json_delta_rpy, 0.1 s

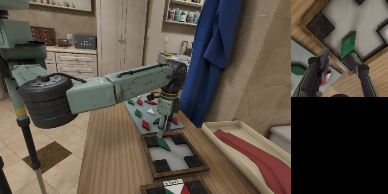R 719 -222 64, 0 0 -100, -71 -70 0, 47. Base. Camera 468 -664 422, 31 86 -40, 95 -30 10

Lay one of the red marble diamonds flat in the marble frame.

{"arm": {"position": {"x": 4.7, "y": 21.7, "z": 3.4}, "rotation": {"roll": 0.0, "pitch": 0.0, "yaw": 1.8}}}
